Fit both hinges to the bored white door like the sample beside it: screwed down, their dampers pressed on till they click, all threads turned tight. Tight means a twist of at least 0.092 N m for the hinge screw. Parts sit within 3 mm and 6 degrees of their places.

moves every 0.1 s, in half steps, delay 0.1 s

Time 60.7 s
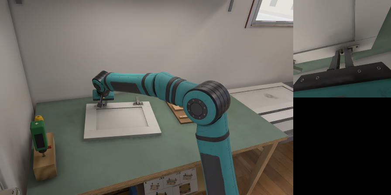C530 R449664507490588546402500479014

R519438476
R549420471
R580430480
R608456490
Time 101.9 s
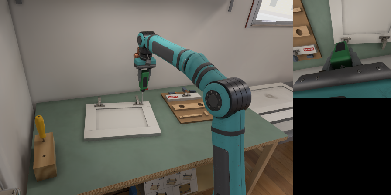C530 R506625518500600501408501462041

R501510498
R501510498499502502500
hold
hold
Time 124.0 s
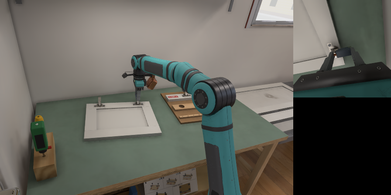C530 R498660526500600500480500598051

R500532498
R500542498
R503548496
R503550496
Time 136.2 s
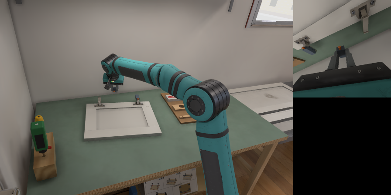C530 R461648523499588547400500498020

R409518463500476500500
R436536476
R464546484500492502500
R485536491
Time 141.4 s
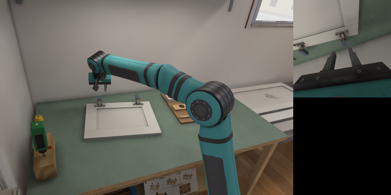C530 R447636502491588546402500481050

R519448465
R511474484500500500500
hold
hold
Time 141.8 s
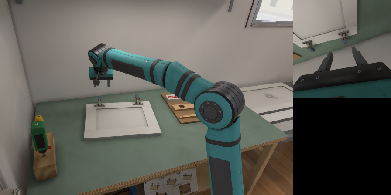C530 R450628496491589546402500481059

R502498498
hold
hold
hold
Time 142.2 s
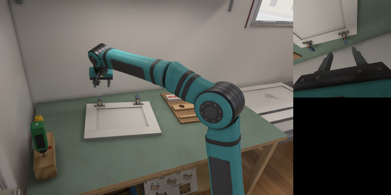C530 R450628496492589546402500481059

hold
hold
hold
hold
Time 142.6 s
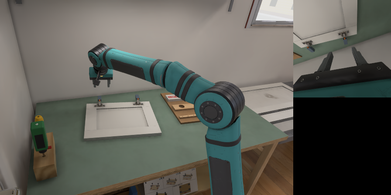C530 R450628496492589546402500481059

done
